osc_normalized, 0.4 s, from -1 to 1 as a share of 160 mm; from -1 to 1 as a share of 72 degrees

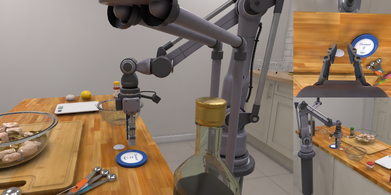R 281 130 39, 0 0 -100, -71 71 0, 35. Camera -135 676 352, 53 -81 -25, -84 -54 0

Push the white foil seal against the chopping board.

[0.000, 0.009, -0.051, 0.000, 0.000, 0.007, 0.77]
